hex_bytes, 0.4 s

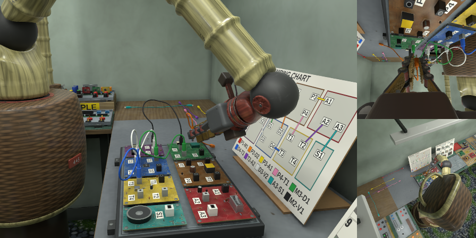R 49 230 715, -43 50 75, -87 0 -50, 11. Base. Camera 1160, 0 26 97, 100 -1 0

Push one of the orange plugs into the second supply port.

94588D8918237B57ECF19800800800
